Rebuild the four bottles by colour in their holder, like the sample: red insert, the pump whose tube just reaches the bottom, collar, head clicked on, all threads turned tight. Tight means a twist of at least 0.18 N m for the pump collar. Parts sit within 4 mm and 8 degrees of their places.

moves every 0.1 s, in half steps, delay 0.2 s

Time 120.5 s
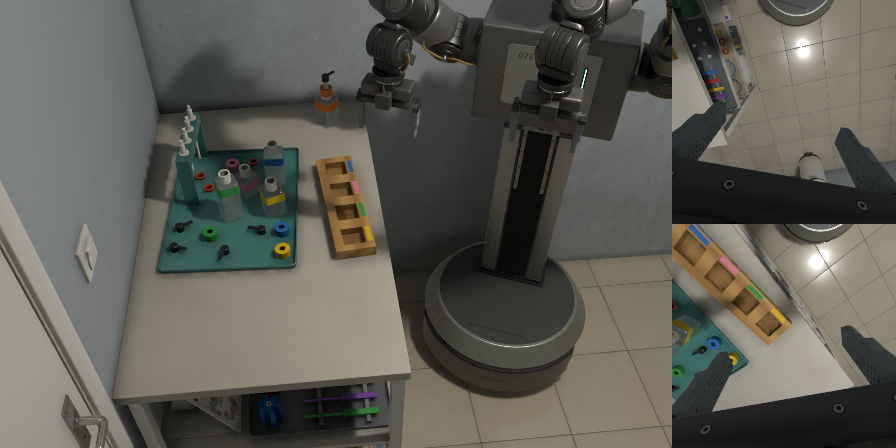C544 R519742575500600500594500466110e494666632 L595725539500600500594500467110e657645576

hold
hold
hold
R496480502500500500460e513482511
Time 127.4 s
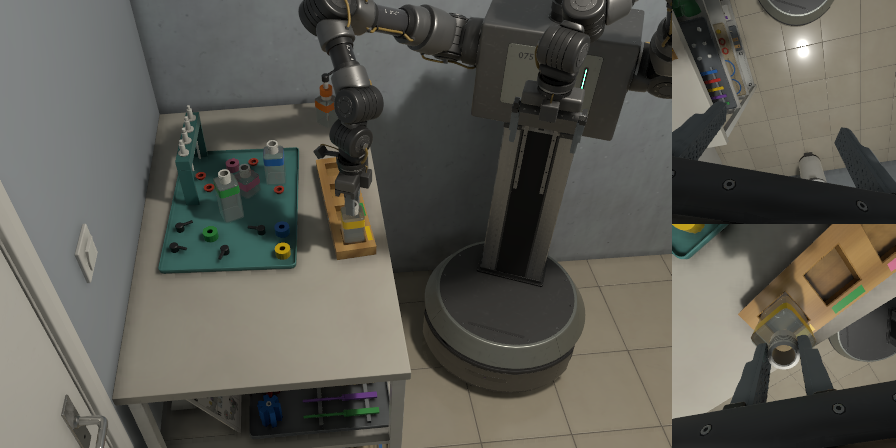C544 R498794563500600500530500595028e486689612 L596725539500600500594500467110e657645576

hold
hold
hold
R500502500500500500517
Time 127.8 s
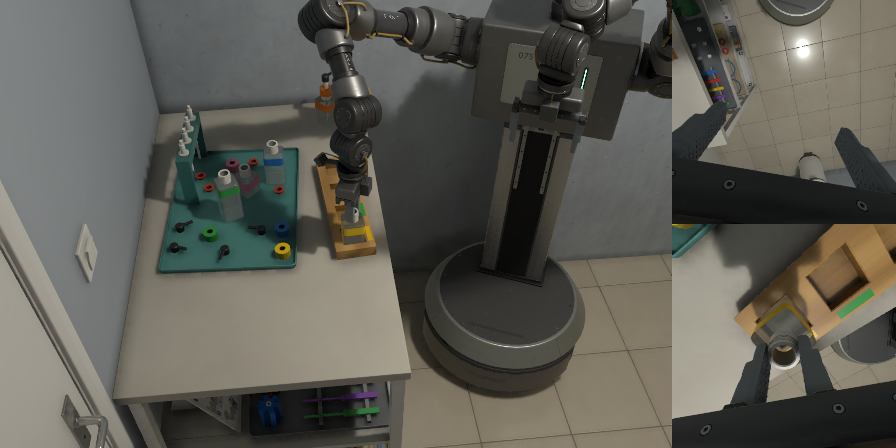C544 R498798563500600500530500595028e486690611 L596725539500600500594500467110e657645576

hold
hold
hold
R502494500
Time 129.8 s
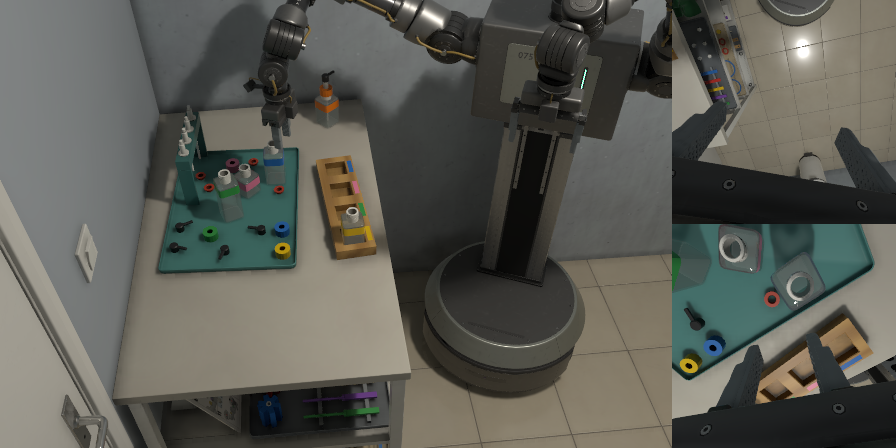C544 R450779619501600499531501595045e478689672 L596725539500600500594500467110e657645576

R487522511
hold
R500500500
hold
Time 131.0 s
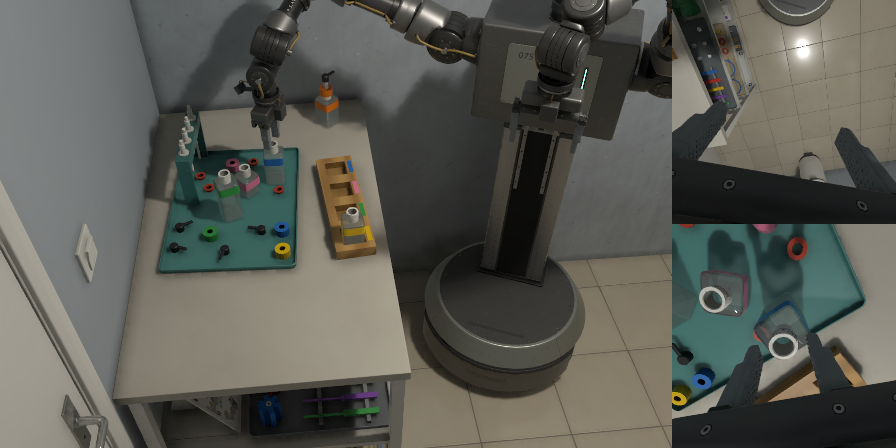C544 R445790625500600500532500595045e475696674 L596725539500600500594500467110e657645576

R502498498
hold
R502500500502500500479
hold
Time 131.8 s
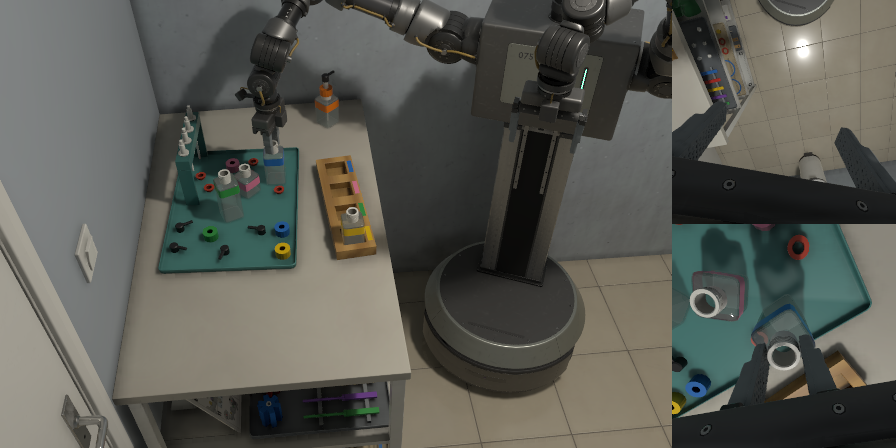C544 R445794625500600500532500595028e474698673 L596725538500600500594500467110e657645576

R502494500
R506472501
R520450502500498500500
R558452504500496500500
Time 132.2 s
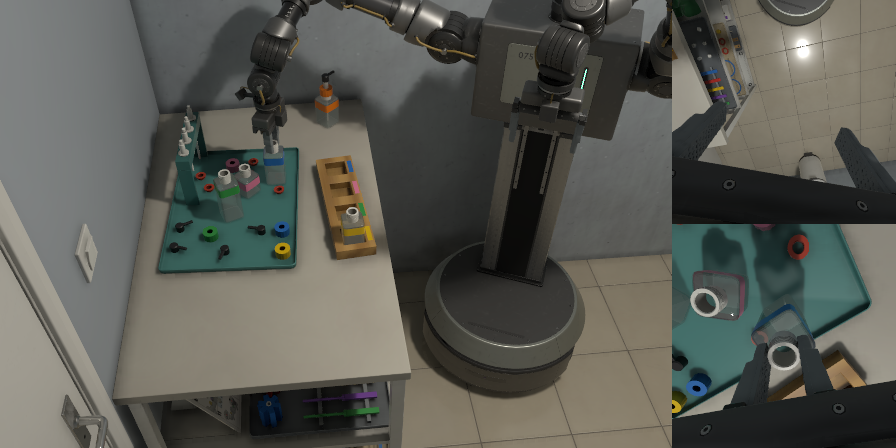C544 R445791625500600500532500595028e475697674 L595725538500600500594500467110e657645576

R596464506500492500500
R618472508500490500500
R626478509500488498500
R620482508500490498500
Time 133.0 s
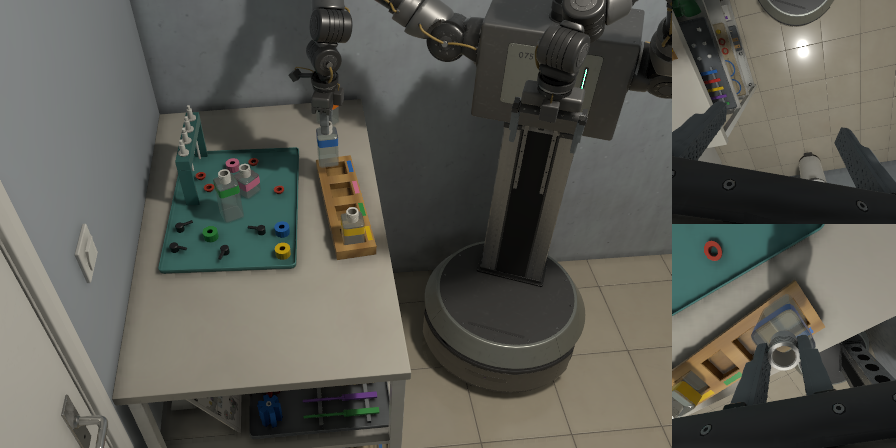C544 R484781628499600500520500598028e482687685 L596725539500600500594500467110e657645576

R504508498
hold
hold
hold
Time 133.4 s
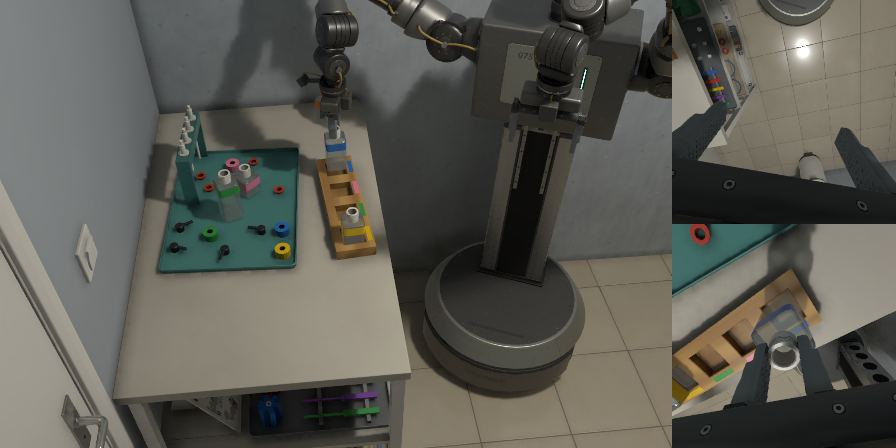C544 R487784628500600500519500598028e481690684 L595725539500600500594500467110e657645576

hold
R498518500
R496536500500498500500
R496542500
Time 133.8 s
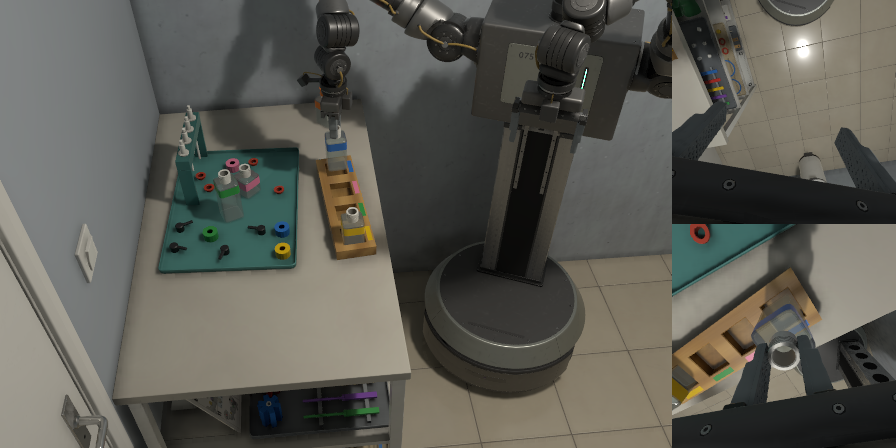C544 R487784628500600500519500598028e481690684 L596725539500600500594500467110e657645576

R500536500
R502522500
hold
hold
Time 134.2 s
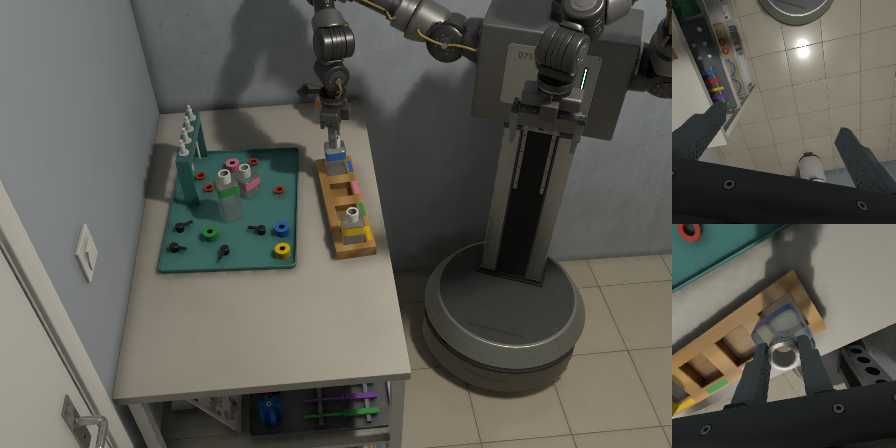C544 R487793628500600500518500598028e477696682 L596725539500600500594500467110e657645576

hold
R500502500500500498517
hold
hold
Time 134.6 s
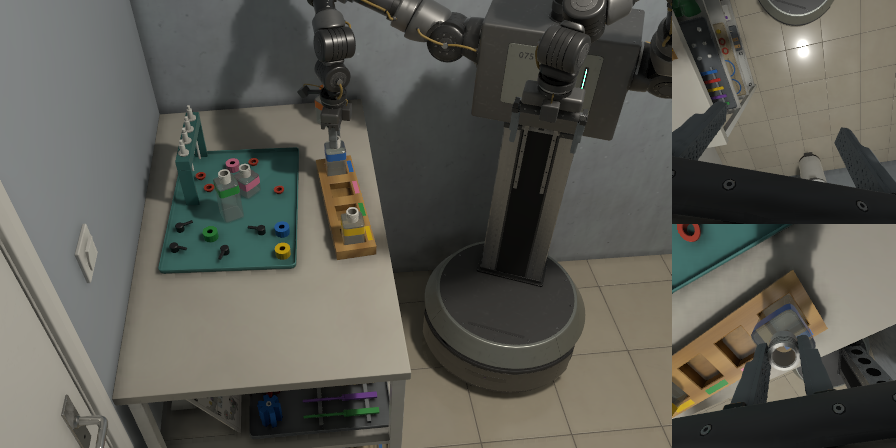C544 R487793628500600500518500598028e477696682 L596725539500600500594500467110e657645576

hold
R500494498
R498472498e514472501
R490450499
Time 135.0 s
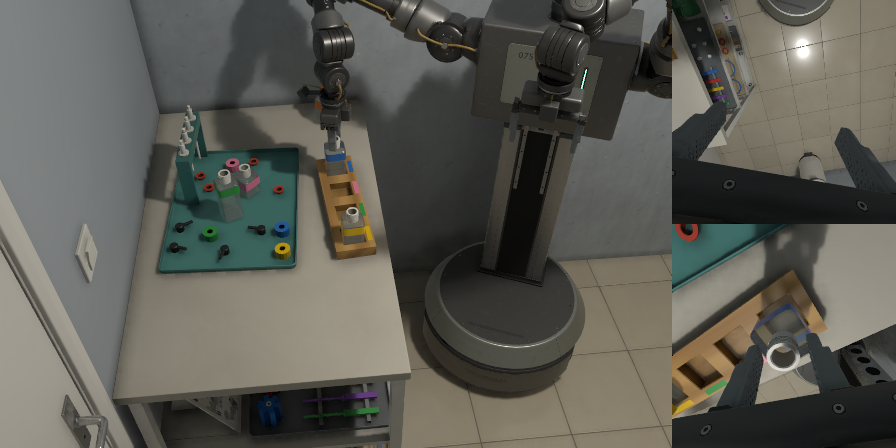C544 R487793628500600500518500598045e477697682 L596725539500600500594500467110e657645576

R465452492500498500500
R437468486500496500500
R408488477500494500500
R388504473500494500500
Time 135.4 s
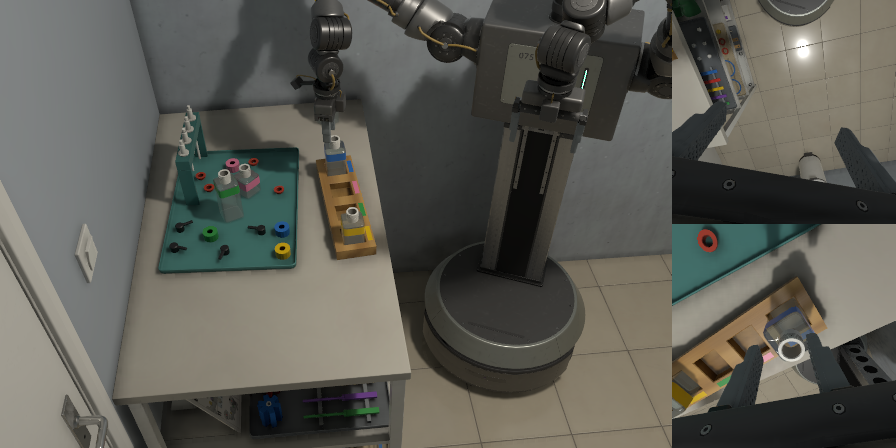C544 R479784626500600500517500599045e480690682 L596725539500600500594500467110e657646576

R378512472502494500500
R380512472502494502500
R384510472500492502500
R384510472500492502500
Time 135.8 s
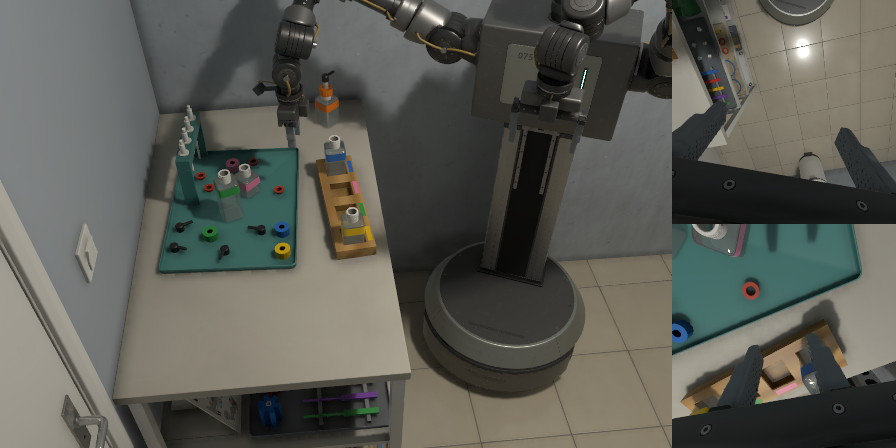C544 R457785621501600500513499599045e477692676 L595725539500600500594500467110e657646576

R390510473500494502500
R402514476500494502500
R433526483
R467536493
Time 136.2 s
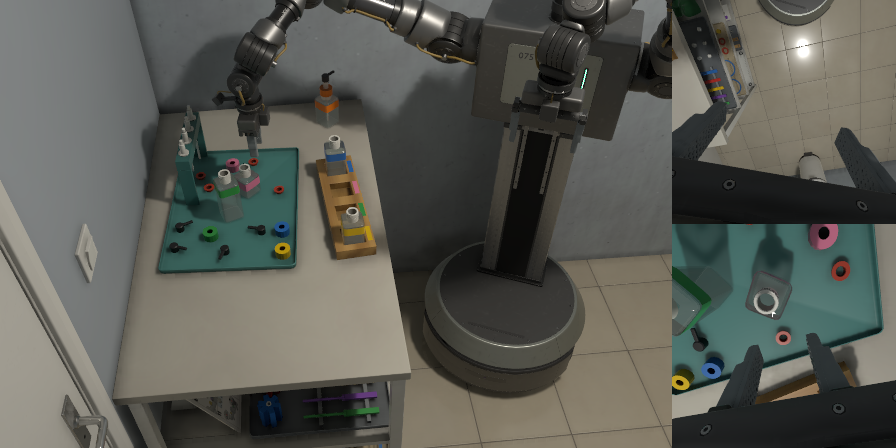C544 R431788614501600501507499600045e473694654 L596725539500600500594500467110e657646576

R488526499
hold
hold
hold
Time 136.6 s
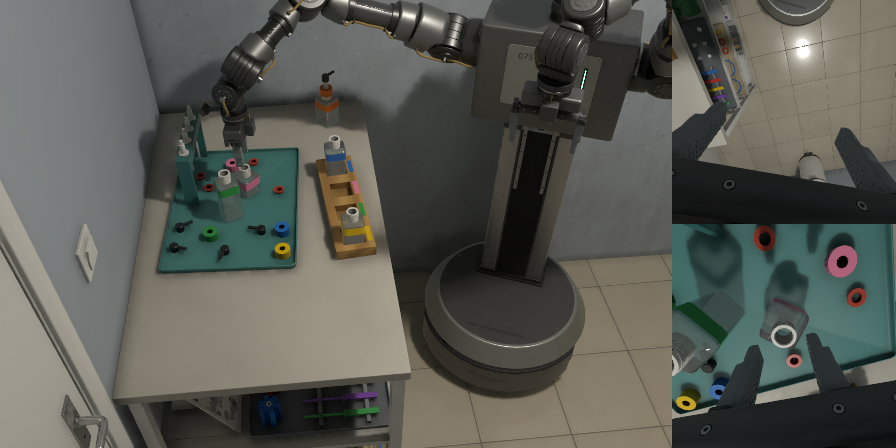C544 R426793613501600501507499600045e472698649 L596725539500600500594500467110e657646576

hold
hold
R502522500
R502546500
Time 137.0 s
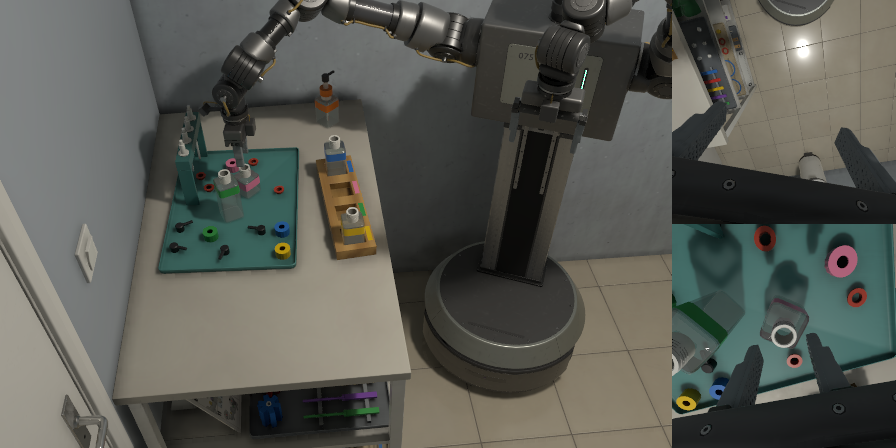C544 R426793613500600500507500600045e472698650 L596725538500600500594500467110e657646576

R502552500
R500544500
R500526498
hold
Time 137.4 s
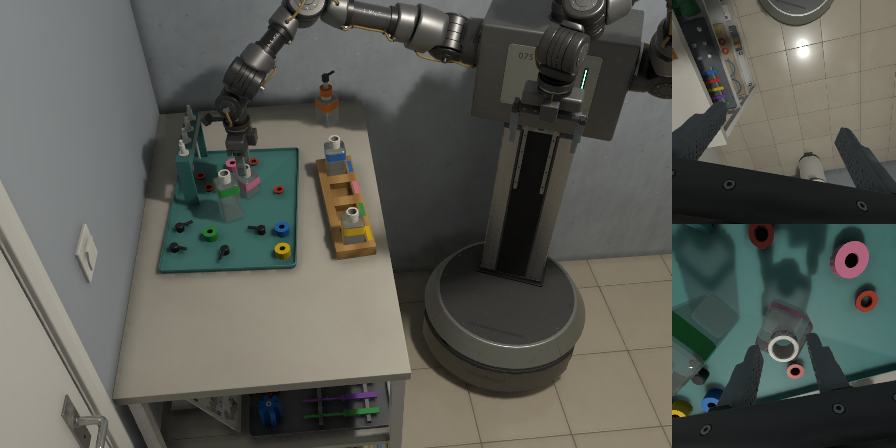C544 R426803613500600501507499600045e470703649 L596725539500600500594500467110e657646576

hold
hold
hold
hold
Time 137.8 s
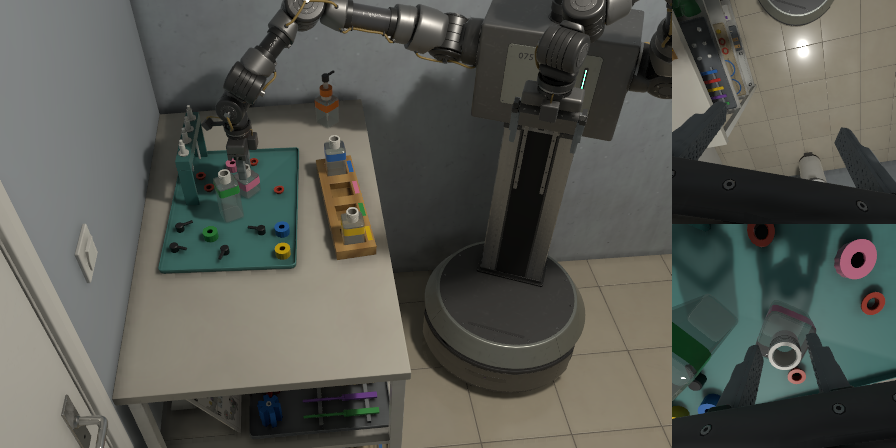C544 R426804613500600500507500600045e470704648 L596725539500600500594500467110e657646576

R500500502500500500479
hold
hold
hold
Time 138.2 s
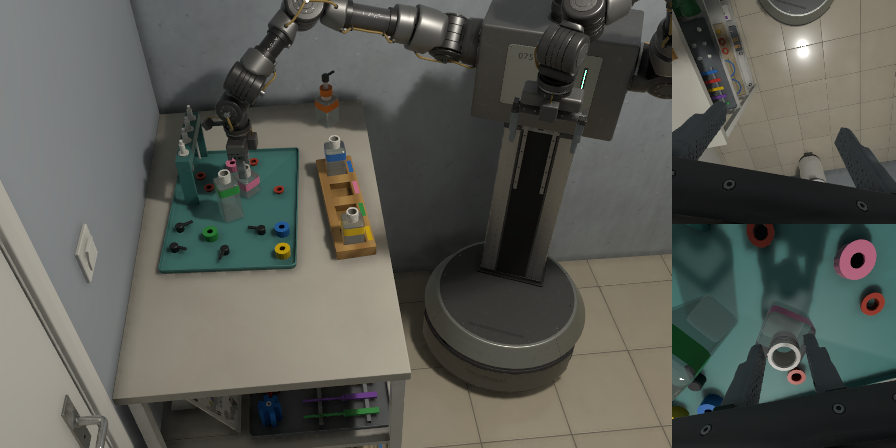C544 R426804613500600500507500600028e470704649 L596725539500600500594500467110e657646576

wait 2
R504486498
R508460499500502500500
R531452495500508500500
R565462492500520500500
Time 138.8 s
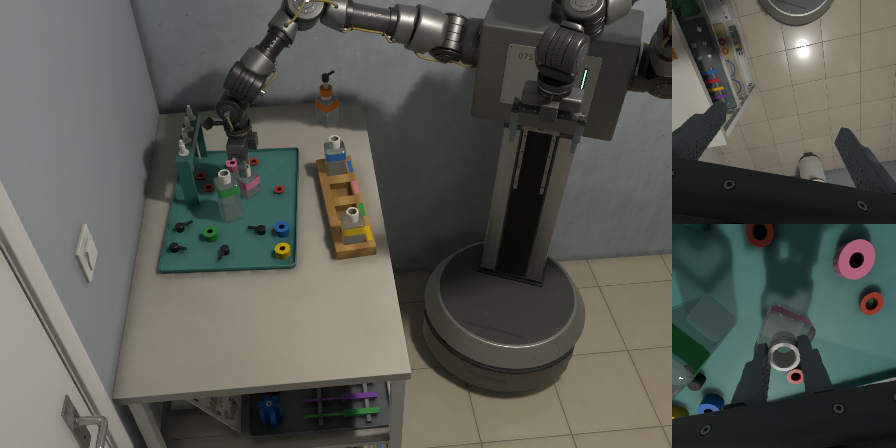C544 R427802613500600500507500600028e471702650 L595725538500600500594500467110e657646576

R595476491500530500500
R612484489500534500500
R622486486500536498500
R622486486500538498500
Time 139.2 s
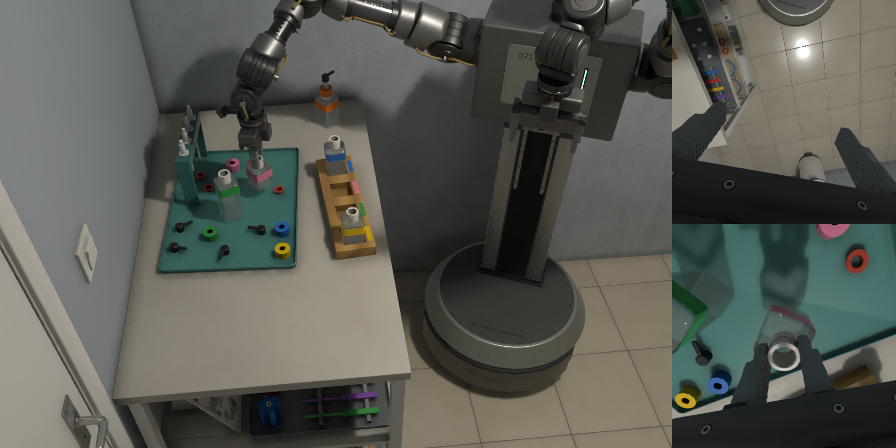C544 R442794611499600500524500597028e472698661 L596725539500600500594500467110e657646576

R626486484500540498500
R624486484500538498500
R618488488500536498500
R608492489500534498500
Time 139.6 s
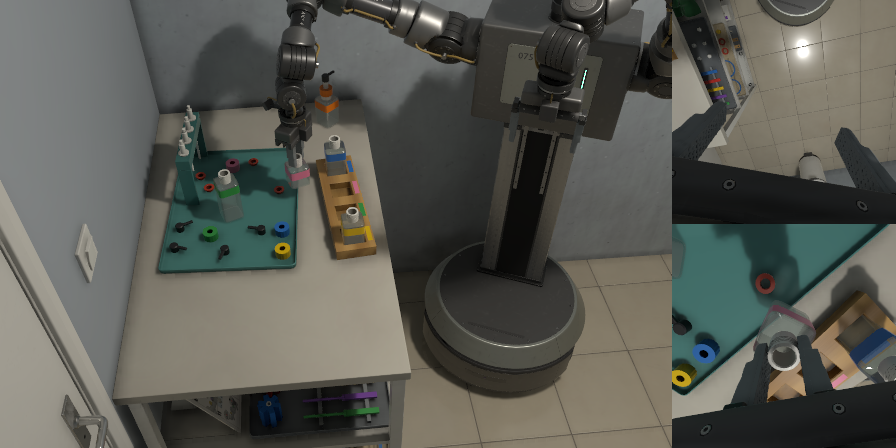C544 R469791608499600500550500587028e473697664 L596725539500600500594500467110e657646576

R583504490500526498500
R551524493500516498500
R524528496
R508516501498502498500
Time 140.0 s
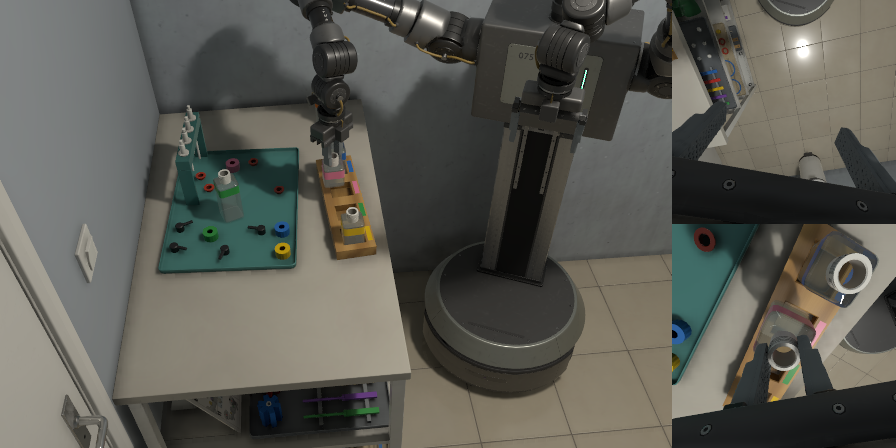C544 R489791606499600500568500574028e474693657 L596725539500600500594500467110e657646576

hold
hold
hold
hold
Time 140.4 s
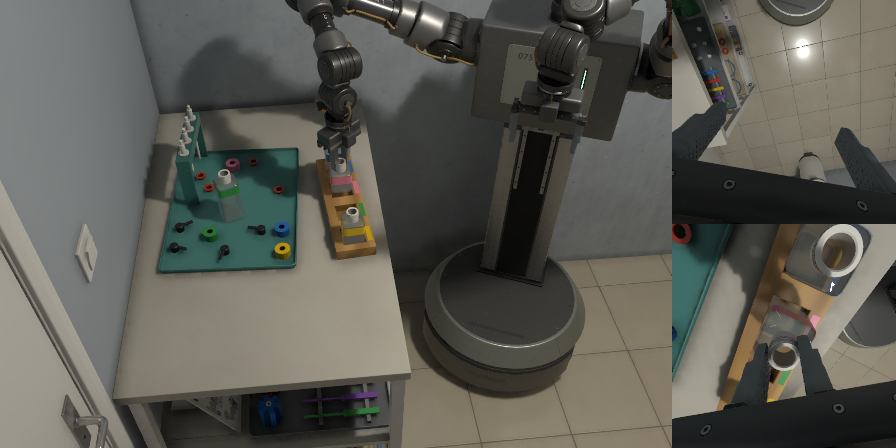C544 R490794606500600499569500572028e473695657 L595725539500600500594500467110e657646576

R500500498
R500500498
R500498498
hold
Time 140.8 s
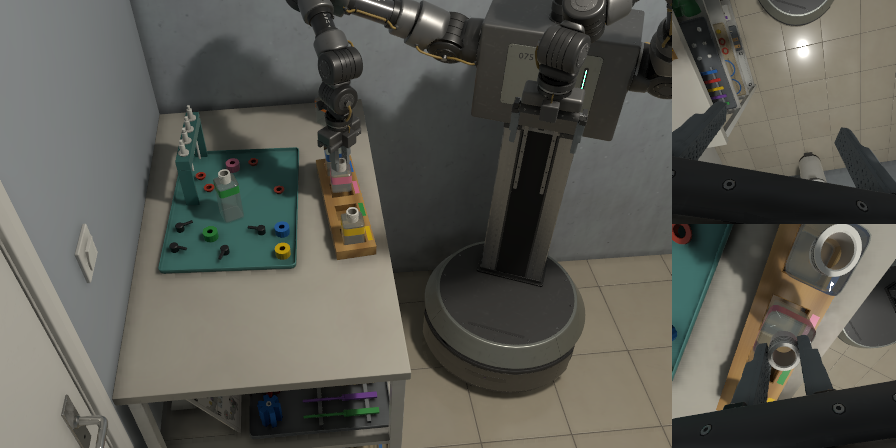C544 R491794606500600500569500572028e473695657 L596725538500600500594500467110e657646576

hold
hold
R500518500502494500500
R500536500502490500500
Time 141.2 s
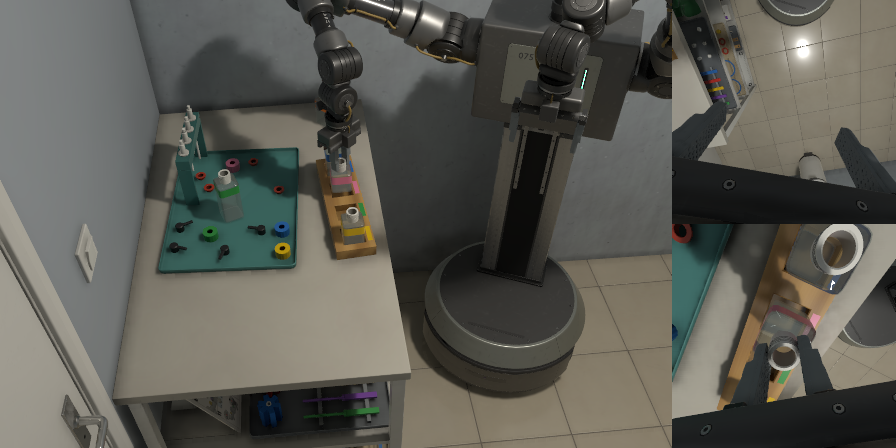C544 R491794606500600500569500572028e473694657 L596725539500600500594500467110e657646576

R500542500
R500536500
R498526502
hold
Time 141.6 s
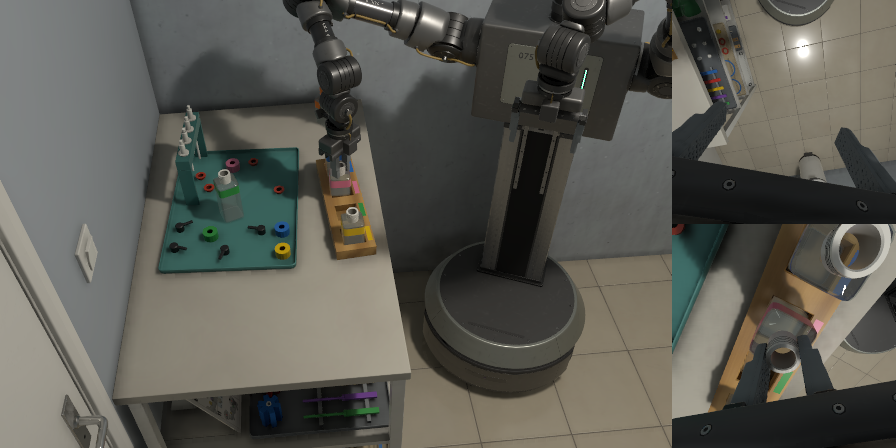C544 R491800606499600500566501576028e472697653 L596725539500600500594500467110e657645576

hold
R494512501
R496500502
R496490502
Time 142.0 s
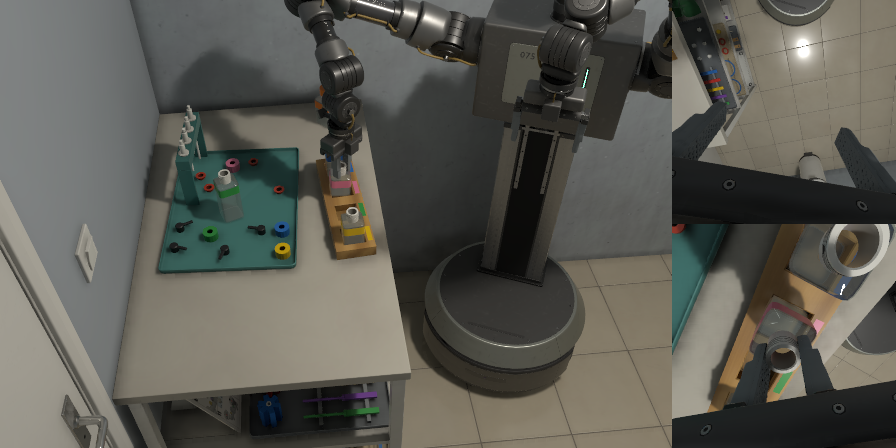C544 R491800606498600499565502576028e472697653 L597725539500600500594500467110e657646576

R500482502
R502482502
hold
hold
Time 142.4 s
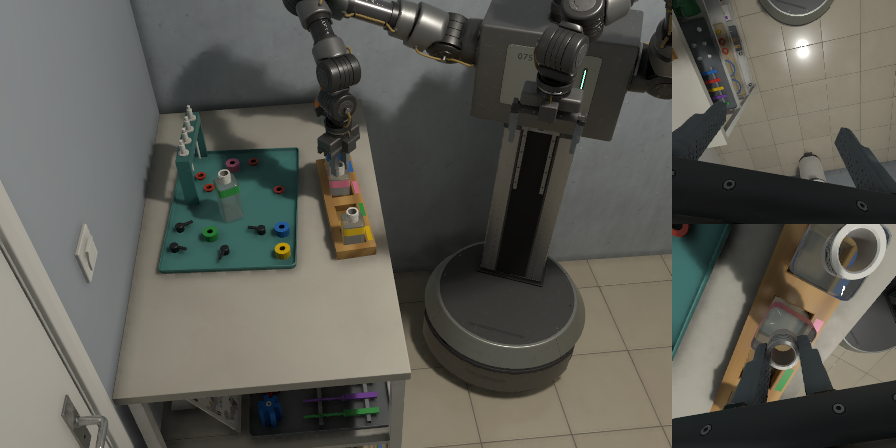C544 R490798606500600500566500575028e473696654 L595725538500600500594500467110e657646576

hold
hold
hold
R500498500500494500500
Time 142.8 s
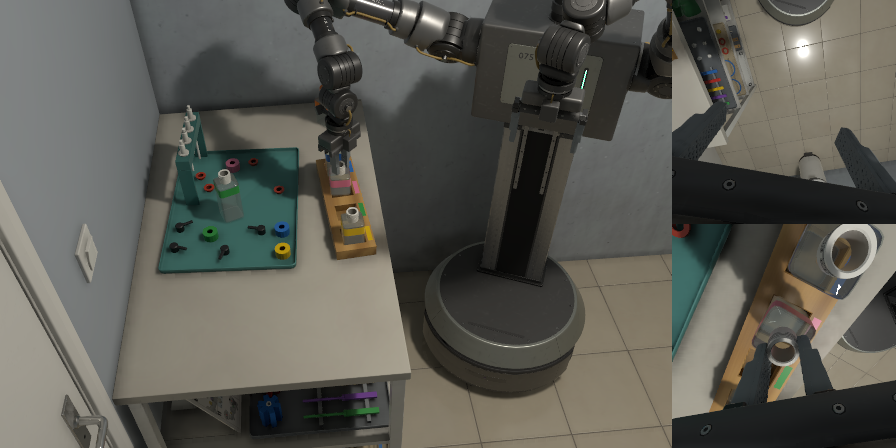C544 R491797606500600500566500575027e473695655 L596725539500600500594500467110e657646576

R500496500498488500500
R500494498498486498500
R502494500500486498500
R500496500500492500500
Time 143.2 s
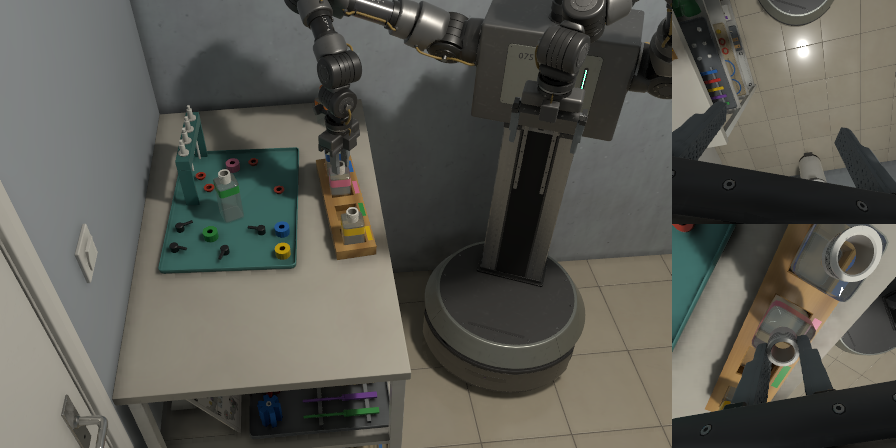C544 R491796606501600500560500580027e473696656 L596725538500600500594500467110e657646576

hold
hold
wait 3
R502498502
hold
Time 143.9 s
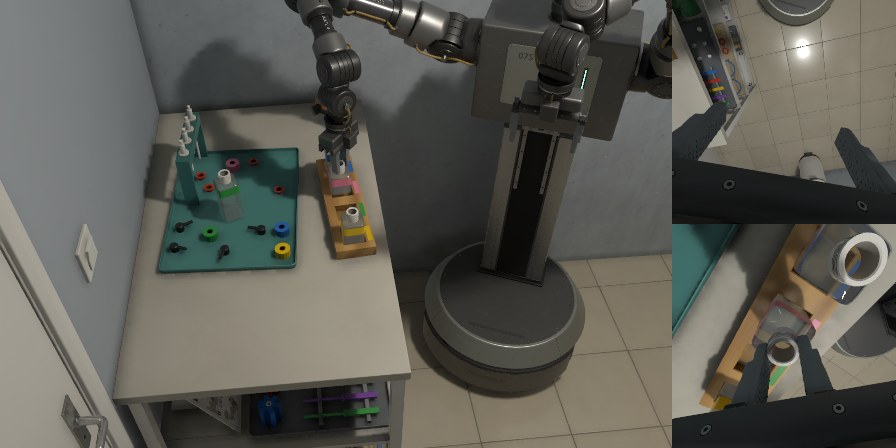C544 R490796606501600500557500582027e473695656 L596725539500600500594500467110e657646576

hold
hold
R502502500
R504504498
R504514498
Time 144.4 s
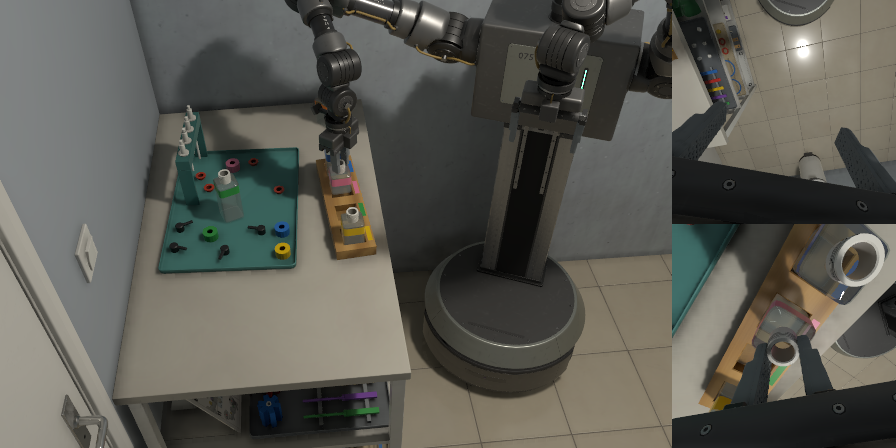C544 R491796606501600500557500582027e473695657 L596725539500600500594500467110e657646576

R502524498
R500530500
R500528500
R502518500
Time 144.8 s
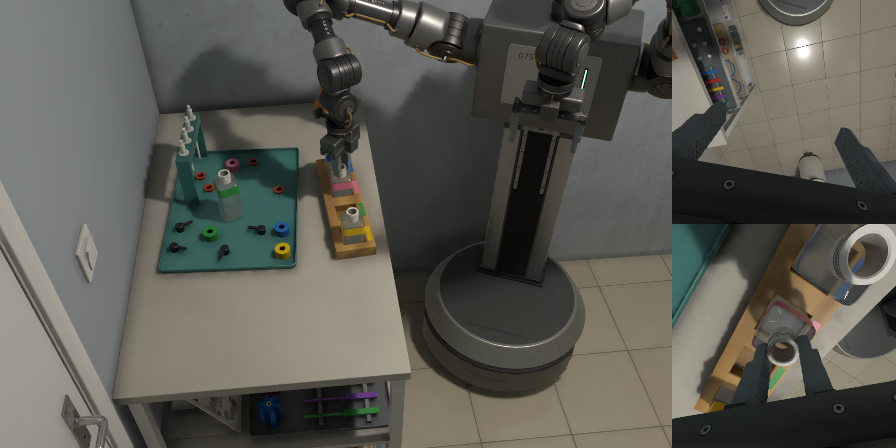C544 R491800606501600500557500582027e472697654 L596725538500600500594500467110e657646576

hold
hold
hold
R500502500500500500517
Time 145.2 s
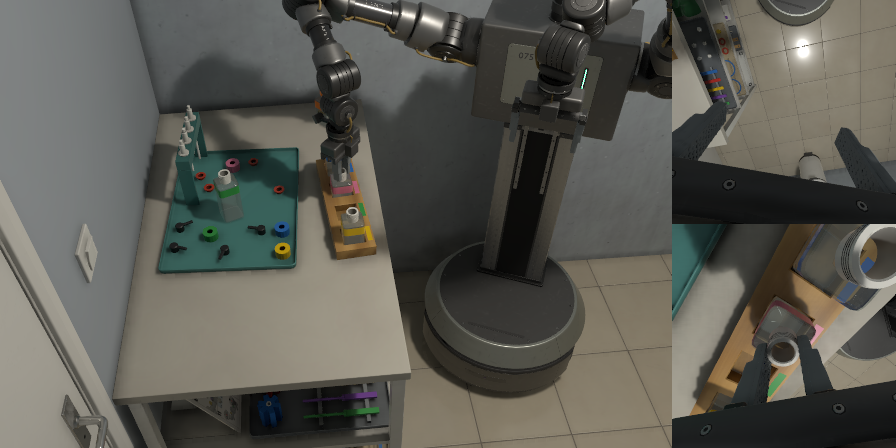C544 R491802606501600500557500582027e472698653 L596725539500600500594500467110e657646576

hold
hold
hold
R500496500
R494474499
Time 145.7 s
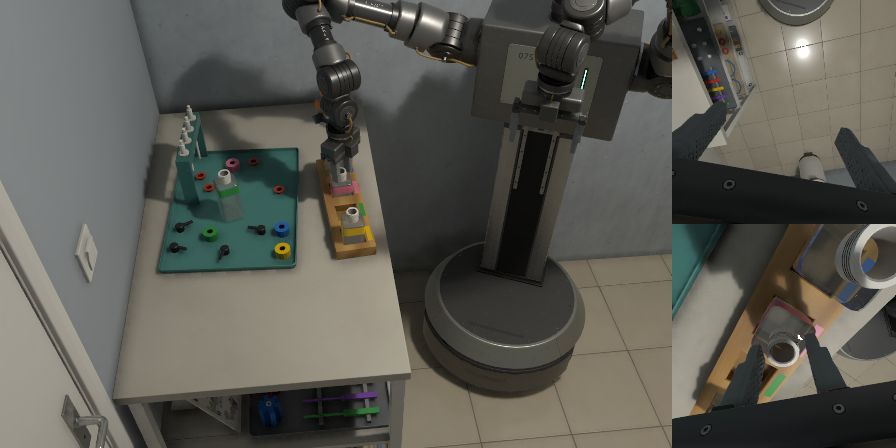C544 R491803606501600500557500582044e472698653 L596725539500600500594500467110e657646576

R484450498
R455446491
R421456484
R398464480
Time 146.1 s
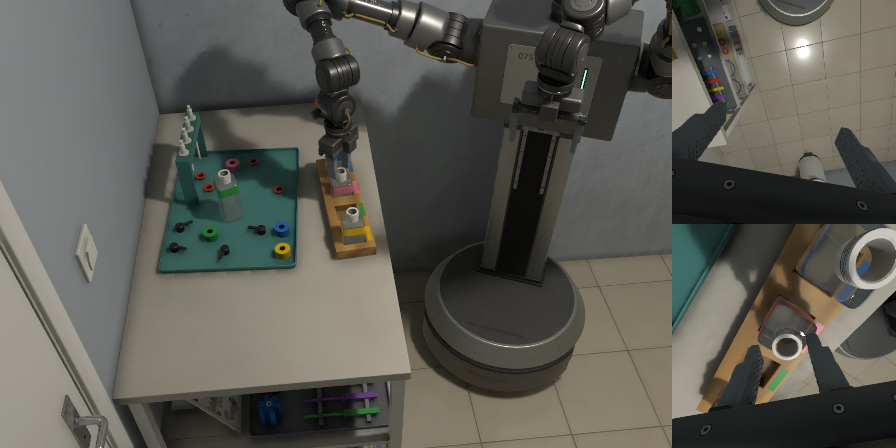C544 R488796605501600499557500582044e473695657 L596725538500600500594500467110e657646576

R386466477502498500500
R384466476
R386464475
R388464477
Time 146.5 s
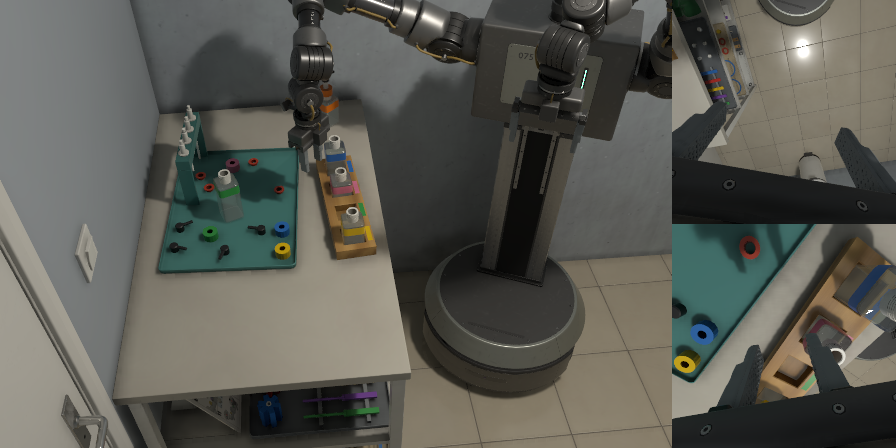C544 R466788601501600500557499582044e474692655 L595725539500600500594500467110e657646576

R384464476500498502500
R386466477
R386466477
R398472478
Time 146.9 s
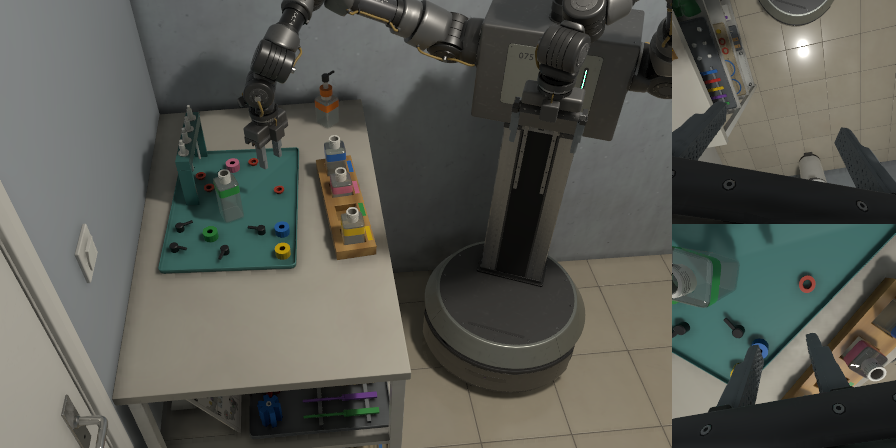C544 R441779595501600500556499583044e477689641 L596725539500600500594500467110e657646576

R412480479
R441504486
R469524493
R488522501500500502500
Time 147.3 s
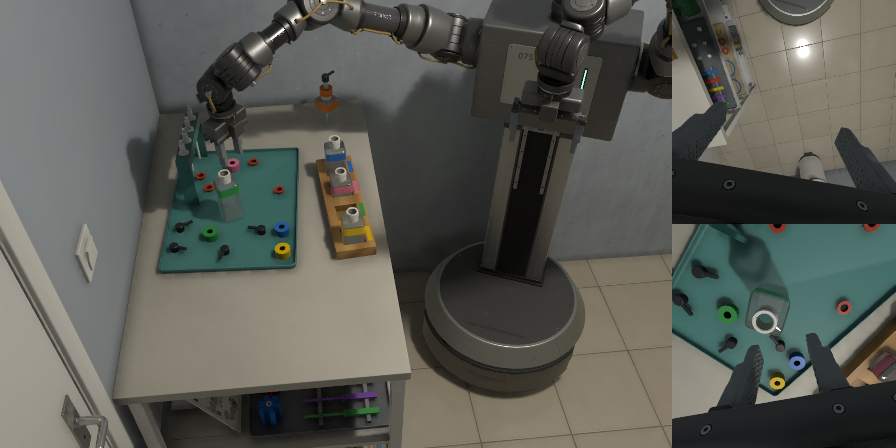C544 R420774591501600500556500583044e478696622 L596725538500600500594500467110e657646576

hold
hold
hold
hold
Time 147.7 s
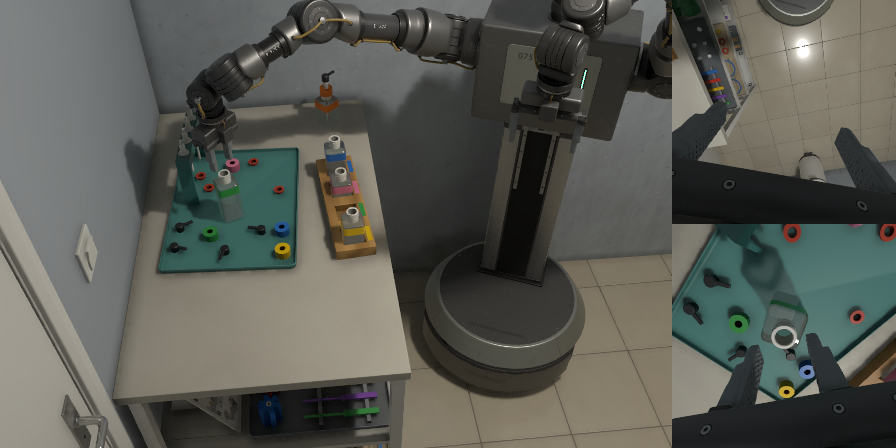C544 R417778590500600500555500583044e478699621 L595725539500600500594500467110e657646576

hold
R500524498
R502546498
R502554500
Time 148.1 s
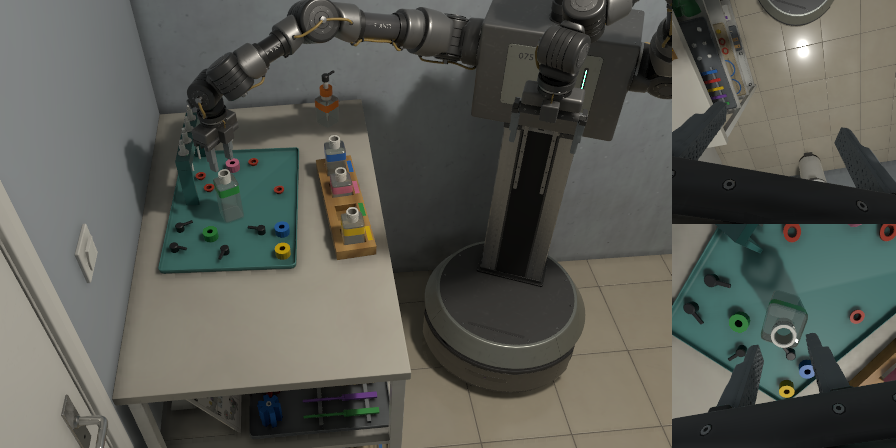C544 R417778590500600500556500583044e477700621 L596725538500600500594500467110e657646576

R500546500
R500526498
hold
hold
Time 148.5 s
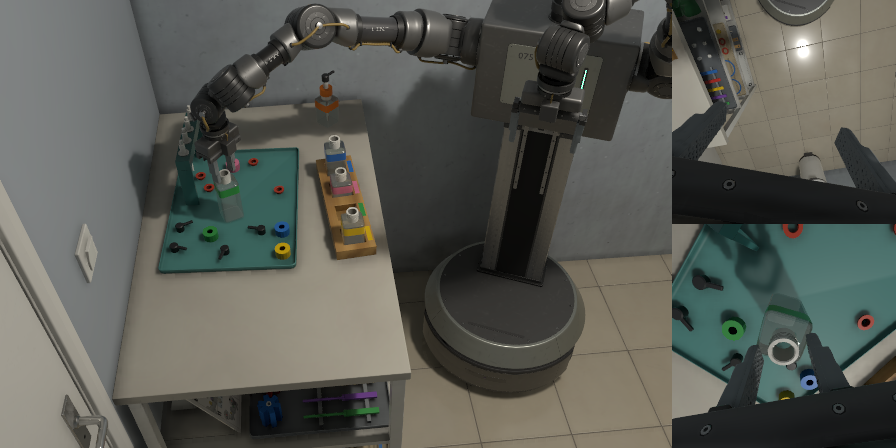C544 R418788590500600500556500583044e476704622 L596725539500600500594500467110e657646576

hold
R500500502500500500479
hold
R500500500
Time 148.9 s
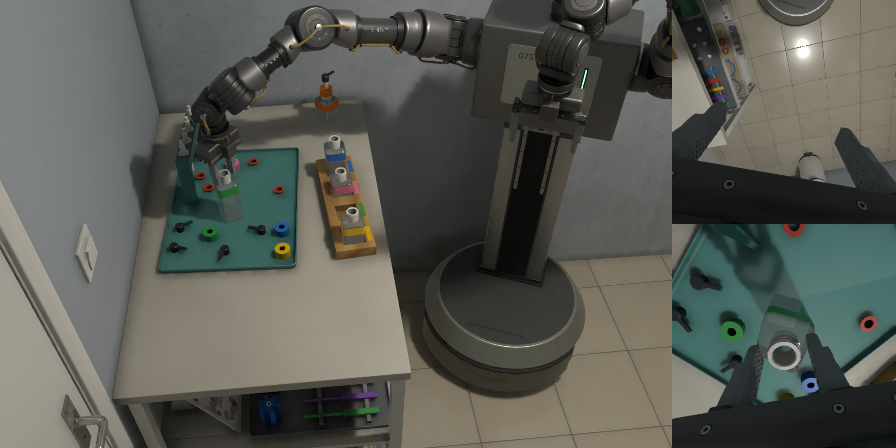C544 R418789590500600500556500583044e475704622 L596725539500600500594500467110e657646576

hold
hold
hold
R502494500
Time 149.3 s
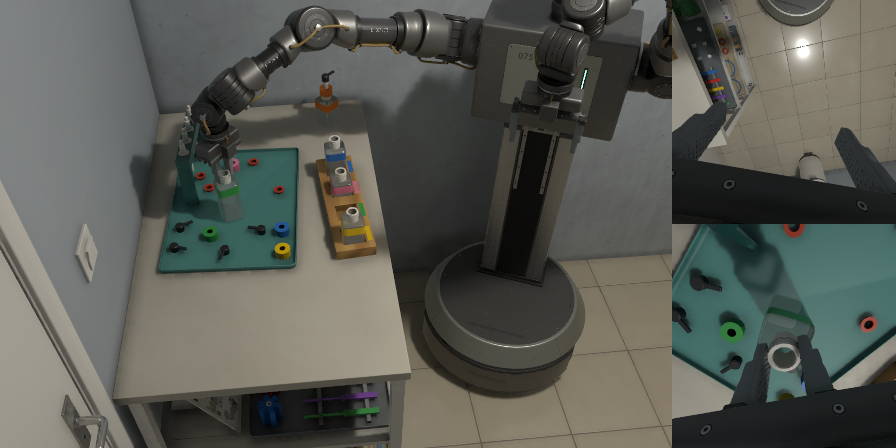C544 R418789590500600500556500583028e475704622 L596725539500600500594500467110e657646576

R506474501
R516456500
R547456497500504500500
R581470494500510500500
R605480492500512500500
